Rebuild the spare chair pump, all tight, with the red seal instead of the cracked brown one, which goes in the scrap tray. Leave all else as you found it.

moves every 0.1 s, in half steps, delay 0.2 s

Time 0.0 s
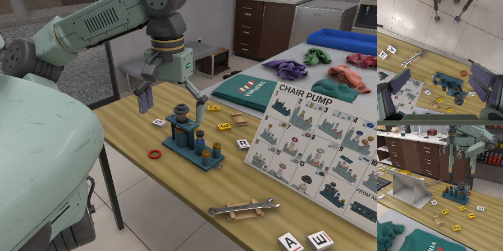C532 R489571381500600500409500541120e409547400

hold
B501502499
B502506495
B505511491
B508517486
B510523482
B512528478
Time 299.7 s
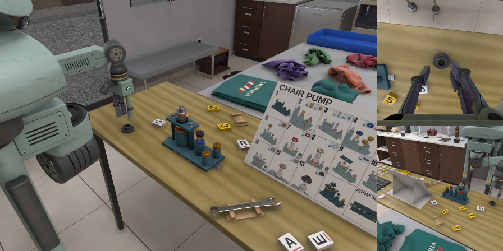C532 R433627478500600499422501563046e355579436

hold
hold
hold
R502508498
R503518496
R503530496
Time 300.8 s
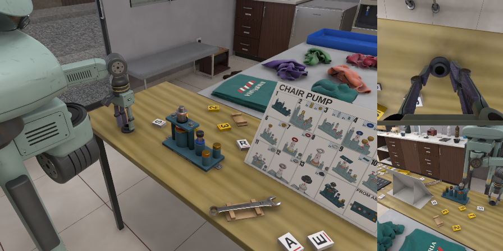C532 R433638478500600500422500562046e354585436

hold
R500500500500498500477
hold
hold
hold
hold
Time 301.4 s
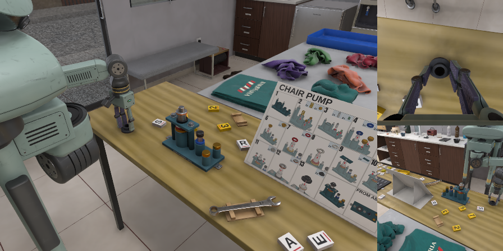C532 R433638478500600500421500562042e354585436

hold
hold
hold
hold
hold
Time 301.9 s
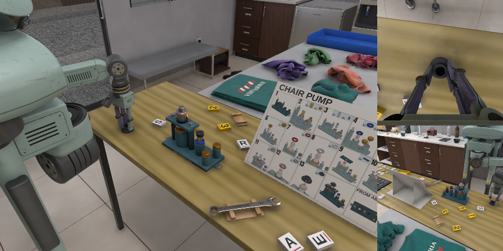C532 R433638478500600500421500562032e354585436

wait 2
R500488500
R500474500
R502458498
R507448495
R525436488
R543430479
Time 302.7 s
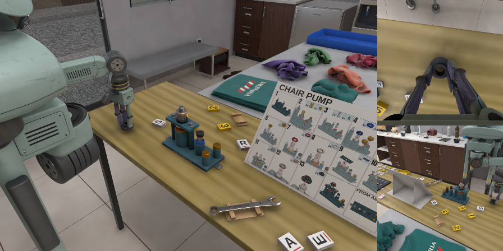C532 R433635478500600500421500562031e354583436

R563432469
R576436463
R583440459e557448535
R583444457e559448531
R585448457e564450530
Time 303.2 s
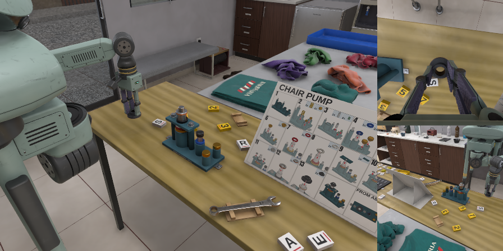C532 R446617472499600500421499562031e363572442

R587450457e568452529
R585450457e572454526
R588450455
R585452457e583482534
R581458460e582490532
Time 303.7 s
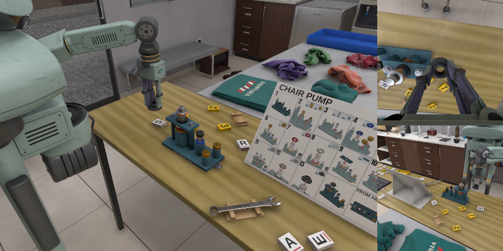C532 R468603461499600500421499562031e381558450

R572470465
R554484471
R534502484
R518514493e515516515
R507512497e506520513
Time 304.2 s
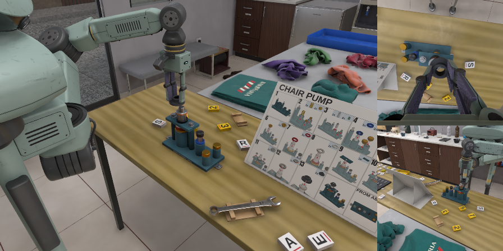C532 R488593451499600500421499562031e401553456

hold
hold
hold
R500500500
hold
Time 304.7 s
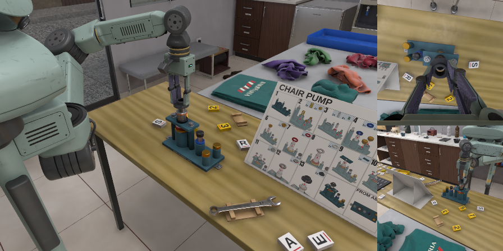C532 R490595450500600500421500562031e403555458

R500500500
R500504500
R500510500
R500512500
R500512500
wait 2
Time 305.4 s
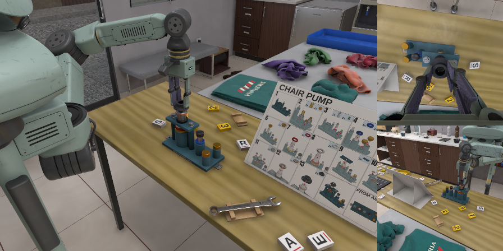C532 R490597450500600500421500562031e403556458

R500512500
R500518500
R500524500
R500530500
R500536500
R500538500
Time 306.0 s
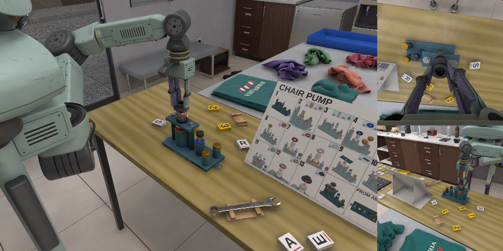C532 R490598450500600500421500562031e403556458

R500536502
R500534502
hold
R500534500
hold
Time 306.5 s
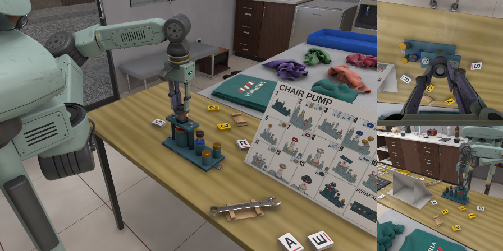C532 R491601450500600501421500562032e402558459

hold
R500526502
R500518502498502502514
R500508500
R500500500
R498498502500500500500
hold
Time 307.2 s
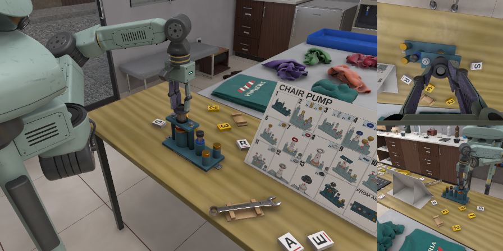C532 R491601449500600500422500562042e403558459

hold
hold
R502488500
R500472498
R492454488
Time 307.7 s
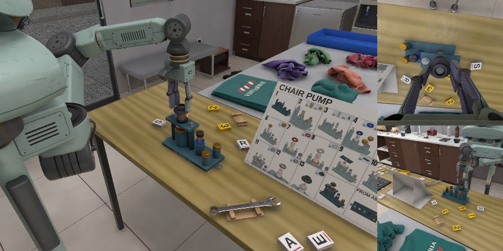C532 R490601450500600500422500562046e402558459

R482444478e489470482
R469450462
R459462448
R464476455
R475486469
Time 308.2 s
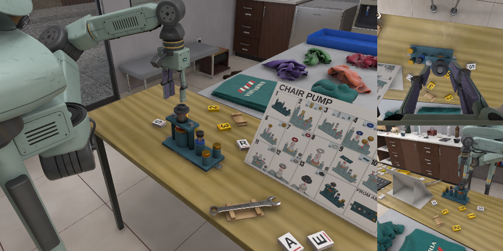C532 R486588444500600500422500562046e400552455

R488494486
hold
hold
hold
hold
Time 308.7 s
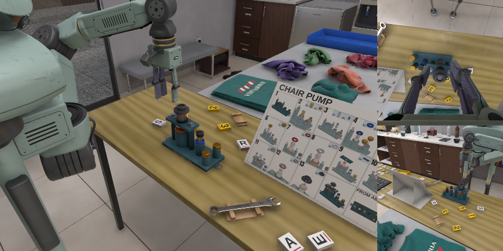C532 R481585438500600500422500562046e396551453

hold
hold
hold
hold
hold
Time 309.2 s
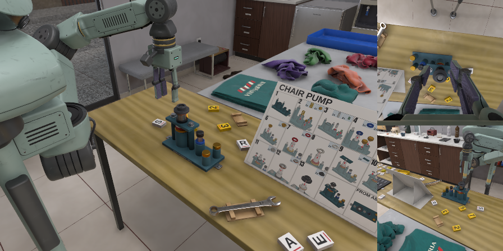C532 R481585438500600500422500562046e396551453

hold
hold
hold
hold
hold
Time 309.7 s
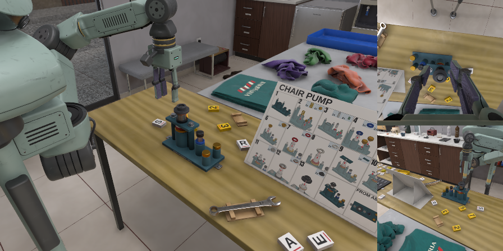C532 R481585438500600500422500562046e396551453

done
